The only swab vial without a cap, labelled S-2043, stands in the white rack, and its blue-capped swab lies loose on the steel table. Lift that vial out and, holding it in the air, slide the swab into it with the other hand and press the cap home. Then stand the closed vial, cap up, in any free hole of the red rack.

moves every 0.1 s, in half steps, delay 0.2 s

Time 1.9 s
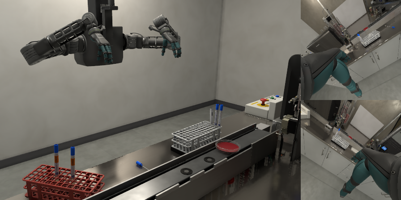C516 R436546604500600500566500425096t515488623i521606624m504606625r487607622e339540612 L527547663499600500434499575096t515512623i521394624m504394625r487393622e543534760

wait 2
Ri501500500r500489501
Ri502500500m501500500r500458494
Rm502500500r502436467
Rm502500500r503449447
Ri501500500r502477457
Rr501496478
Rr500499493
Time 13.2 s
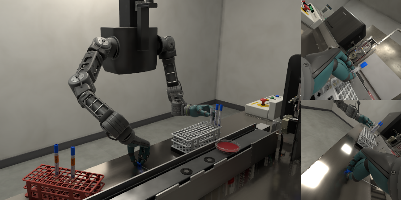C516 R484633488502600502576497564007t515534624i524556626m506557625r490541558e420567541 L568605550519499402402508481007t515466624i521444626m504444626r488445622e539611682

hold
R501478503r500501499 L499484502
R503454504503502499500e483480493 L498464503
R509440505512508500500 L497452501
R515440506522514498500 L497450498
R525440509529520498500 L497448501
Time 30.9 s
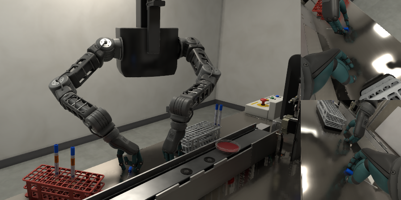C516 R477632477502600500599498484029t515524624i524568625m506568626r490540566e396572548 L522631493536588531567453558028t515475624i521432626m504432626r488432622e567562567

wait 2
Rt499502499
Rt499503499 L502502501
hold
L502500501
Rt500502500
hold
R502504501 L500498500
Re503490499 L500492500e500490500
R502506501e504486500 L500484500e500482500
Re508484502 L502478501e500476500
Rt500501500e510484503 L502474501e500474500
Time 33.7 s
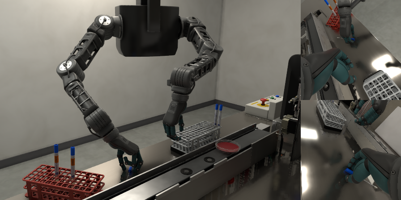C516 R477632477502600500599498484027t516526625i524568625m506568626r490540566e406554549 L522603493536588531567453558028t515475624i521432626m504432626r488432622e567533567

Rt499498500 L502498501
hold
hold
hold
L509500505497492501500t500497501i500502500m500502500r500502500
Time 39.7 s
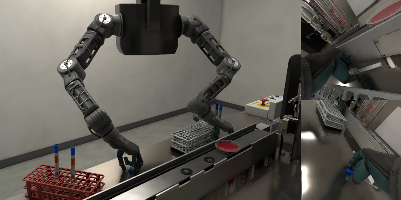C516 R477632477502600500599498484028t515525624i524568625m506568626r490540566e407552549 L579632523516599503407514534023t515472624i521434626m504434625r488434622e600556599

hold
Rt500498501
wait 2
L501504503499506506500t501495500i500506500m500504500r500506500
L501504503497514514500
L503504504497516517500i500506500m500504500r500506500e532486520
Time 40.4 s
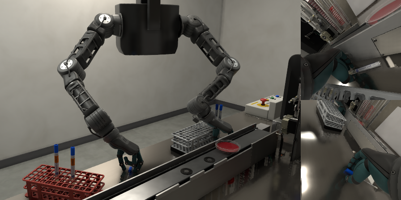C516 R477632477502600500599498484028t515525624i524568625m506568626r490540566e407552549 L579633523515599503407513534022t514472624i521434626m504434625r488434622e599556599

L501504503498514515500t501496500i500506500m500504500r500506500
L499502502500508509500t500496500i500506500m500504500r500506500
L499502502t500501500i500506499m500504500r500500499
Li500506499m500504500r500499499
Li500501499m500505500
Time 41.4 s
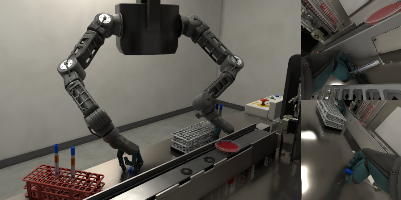C516 R477632477502600500599498484028t515525624i524568625m506568626r490540566e407552549 L578633523504600501410503544007t515465624i522445625m504442625r487441622e606554603

L500494500t501493498i499506498m500503499
L497486501t501494498i500505498m500502499r500501500
L496480500
L492476498t501496499i500503499
L488466493t500496499
L481456489t500501502i500501501m500503501r500504500
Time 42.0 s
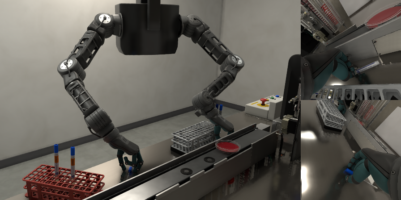C516 R477632477502600500599498484028t515525624i524568625m506568626r490540566e407552549 L578631523504600501410503544000t515461623i521449624m504444624r487443621e606553603

L468456480499504502500t500500502
Rt500499500 L456464468499508502500t500499501m500504500r500504500e484490468
L446478458499514502500t500497500i500501500m500501500r500504500
L442490452499518502500t501494498i500504498m500501499
R499504502 L462498470t501490496i499506497m500502499
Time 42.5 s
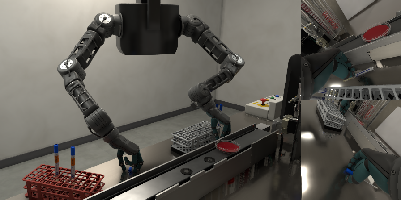C516 R477632477502600500599498484028t515525624i524568625m506568626r490540566e407552549 L571621518503600500411503546000t515461625i521449626m504447625r487446621e605551599

L487500490500504500500t501489496i499507497m500503499
L502500501t501497499i500503499m500501500
hold
Rt500498501
R500500500
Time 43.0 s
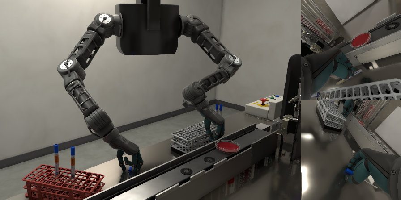C516 R477632477502600500599498484028t515525624i524568625m506568626r490540566e407552549 L563619512503600500416503554000t514458624i521449625m504449624r487449621e599551594

hold
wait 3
L506478506497492498500
L514454512491482495500
L520438514488474493500
L521434516489472491500i499503499m500499500r500499501
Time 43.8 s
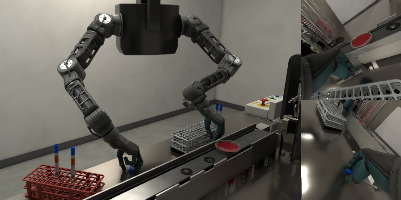C516 R477632477503600500599497484028t515525625i524568625m506568626r490540566e407552549 L564618512503600499414503552000t515459624i522449625m504449624r487449621e600551594

Rt499499500 L517438514491474492500t500511503i500489503m499486504r499487504e507488495
L513452510492480493500t500535503i503464503m499464504r499466505
L509474505495490497500t500548500i501452500m500452501r499453501
L503494504498496499500t500542496i499463497r501464498
Rt500499499 Li498477495m501480497r502481497
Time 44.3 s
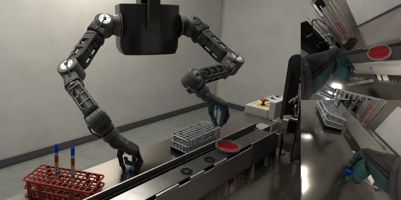C516 R477632477503600500599497484029t515525625i524568625m506568626r490540566e407552549 L569602515511599490406513531020t515470627i522436629m503434628r486435626e603548594

Lm500490498r501488496
Rt500500499 Lt500504499
Lm500497499r500495498
hold
Rt500501501
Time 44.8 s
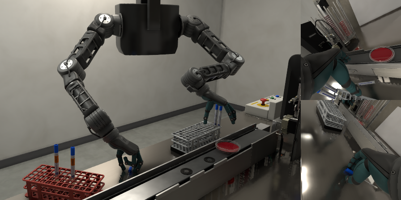C516 R477632477502600500599497484029t515524624i524568625m506568626r490540566e407552549 L569601516511599489405514529096t515512623i521395624m504394626r487395622e603549594

Lr500506501
Li501500500m501500500r500536498
Li502500500m502500500r501558477
Rt500501500 Lm502500500r502556452
Lr503530449
hold
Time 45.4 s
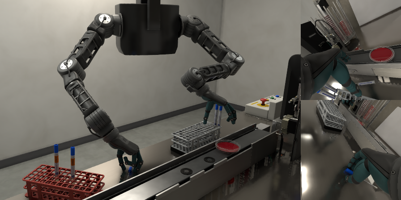C516 R477632477503600500599497484029t515525625i524568625m506568626r490540566e407552549 L569601516511599489405514529096t515513623i522395624m505394625r487430618e603549594

hold
Lr500500497
hold
Rt500501499 Lr500500499
Lt500487501i500512501m500509500
Lt500483501i500516501m500512500
Lt500485501m500512500
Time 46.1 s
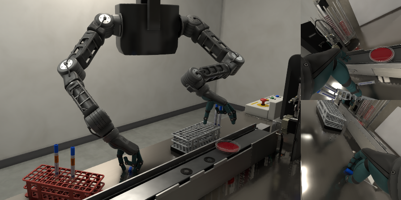C516 R477632477502600500599497484028t515525624i524568625m506568626r490540566e407552549 L569601516511599489405514529096t515512623i523395624m506394625r490460567e603549594

Lt500487500i500511500m500512500
Rt500500501 Lt500486500i500512500m500512500
Lt500487500i500512500m500512500
Lt500489500i500512500m500512500
Lt500491500i500512500m500512500
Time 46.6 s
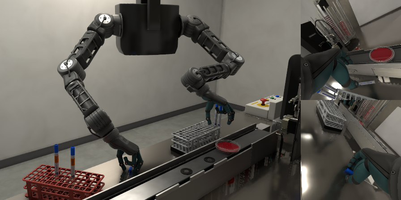C516 R477632477503600500599497484027t515526624i524568625m506568626r490540566e407553549 L569601516511599489405514529061t515490624i523416625m506412625r490460566e603549594

Lt500491500i500510500m500512500
Lt500493500i500505500m500510500
Lt500498500i500503500m500505500
Lt500501500m500501500
Lt500496499i500504499m500502499r500500499
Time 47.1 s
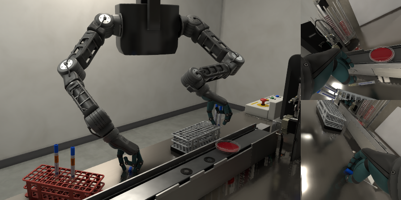C516 R477632477503600500599497484027t515526625i524568625m506568626r490540566e407552549 L569601516511599489405514529029t515475624i523432625m506431625r490460566e603549594

Rt499499500 Lt500499500i500501500m500501500r500501500
Lt500495499i500502499m500503499r500500499
L500504500t500501500i500498500m500500501r501500500
L501510498r500500501
L501516498t500501501r500500501
L500520500
Rt500499499 L500526500
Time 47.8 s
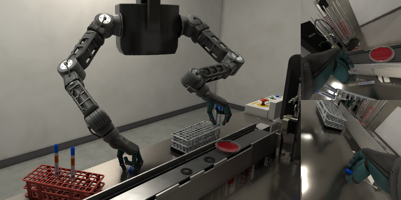C516 R477632477503600500599497484027t515526625i524568625m506568626r490540566e407552549 L569602516511599489405514529024t515472624i523434625m506434626r490460566e602549594

L501530498
L501536498
L501538498
Rt500500501 L501538498
L501536498e494504499
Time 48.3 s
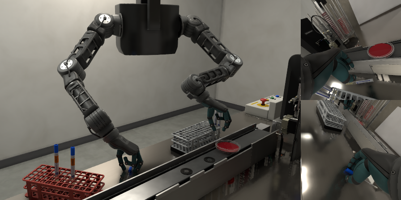C516 R477632477503600500599497484028t515525624i524568625m506568626r490540566e407552549 L569609515511599490405514529024t515472625i523434625m506433626r490460566e601551595

L501532498
Rt500501500 L501522498
L500512500
hold
hold
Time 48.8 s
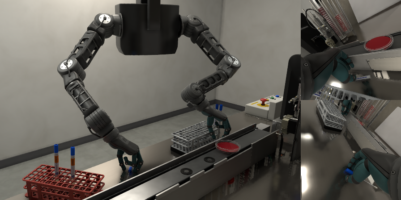C516 R477632477503600500599497484028t515525624i524568625m506568626r490540566e407552549 L570618515512599489405514529024t515472625i523434625m506433626r490460566e598553595

L503514499
L504528497
L501536498
L501536498
L501534498
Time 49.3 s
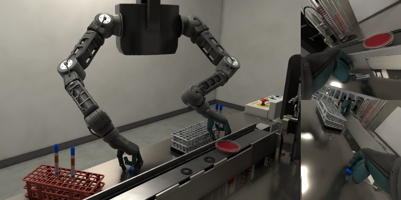C516 R477632477503600500599497484028t515526624i524568625m506568626r490540566e407552549 L570621515511599489405514529024t515472625i523434625m506433626r490460566e597554595

L500532500
L499526502
L501520503
L501514498
L501510498
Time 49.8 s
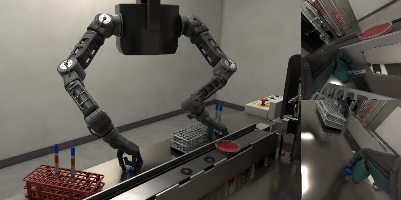C516 R477632477503600500599497484027t515526624i524568625m506568626r490540566e407552549 L570630515511599489405514529024t515472625i523434625m506433626r490460566e594557596

L500508500
hold
hold
L500502500
hold
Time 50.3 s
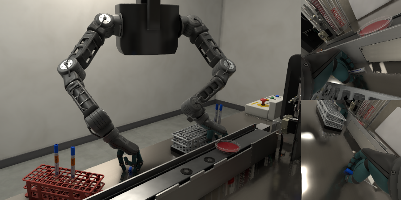C516 R477632477503600500599497484027t515526624i524568625m506568626r490540566e407552549 L570633514512599489405514529024t515472625i523434625m506433626r490460566e593558596

hold
L499502502506514506500t500498500i500503501m500503500e515490502
L496502503513526510500t500495499i500501500m500503499r500500499
L498504503515532511500t500491498i500503499m500505498r500500497
L495506504513532510500t501487496i500505498m500507497
L498504503509522505500r500500497
Rt500499500 Lr500500497
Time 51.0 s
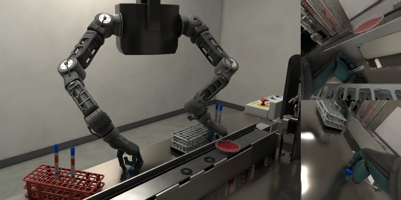C516 R477632477503600500599497484027t515526624i524568625m506568626r490540566e407552549 L569633515505600495410506544017t515467624i523436625m506436625r490460565e597556597

Lt500496499r500500497
Lr500500497
Lm500504499r500500497
hold
Lt500495499r500499497
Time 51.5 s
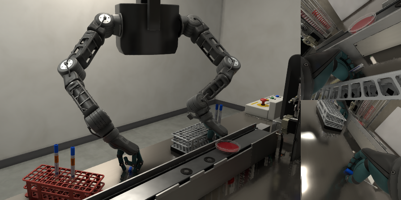C516 R477632477503600500599497484027t515526624i524568625m506568626r490540566e407552549 L569634516502600499415503553008t516462622i523439624m506439624r490460560e600555598

hold
Rt501499501 Li499502500m500504499
Lm500505499r500499499
Lt500494498
Li500503499r500498499
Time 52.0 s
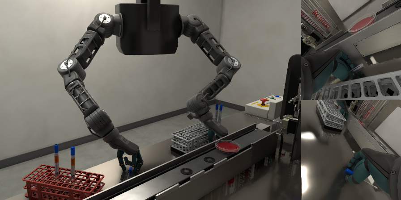C516 R477632477503600500599497484028t515526624i524568625m506568626r490540566e407552549 L569634515502600499415503553008t516461623i523439624m506439624r490459557e600555598

R499502502 L500498500m499505498
L500496500
L500492500
Rt500499500 L500486500t499497499i500501500m500503499
L500482500t499500501i500499501m500501500r500501502
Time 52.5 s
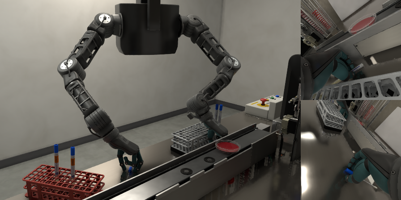C516 R477632477503600500599497484027t515526625i524568625m506568626r490540566e407552549 L569633515502600499415503553007t516461623i523440624m506440625r490457556e600555598

L500480500t500501501i500499501r500501503
L500480500t501499500i500501500m501500500
Rt500499499 L499484502t500500502i501502501m501502502r500502509
L501488503i501502501e507490495
L500492500i500503501m500503501e506492494
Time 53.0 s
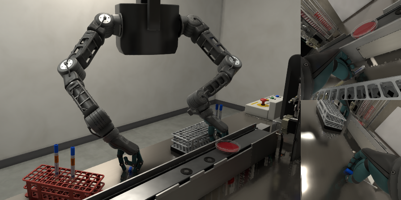C516 R477632477503600500599497484027t515526625i524568625m506568626r490540566e407552549 L569629515502600499415503553003t515459623i523440625m506443624r490458558e601553598

Rt500499500 Lt500497500i500505500m500506500
Li500506500
Li500506500
Rt500500501 Lt500495499i499502499m499502499
L500500500500496500500t500497499i499500499m499501499
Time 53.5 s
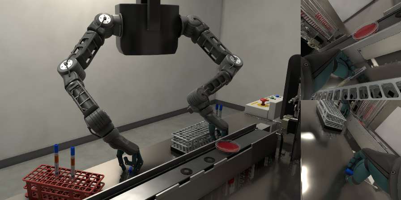C516 R477632477503600500599497484028t515525624i524568625m506568626r490540566e407553549 L569627515502600499415503553000t515458625i524446626m507448626r490459566e602552598

L501502498500492500500t500502499i500495499m500496499
L501506498500490500500t500509500i501490501m500491500
L501510498t500512500i500491500m500490500
L500516500i500494500
L500520500t500505500
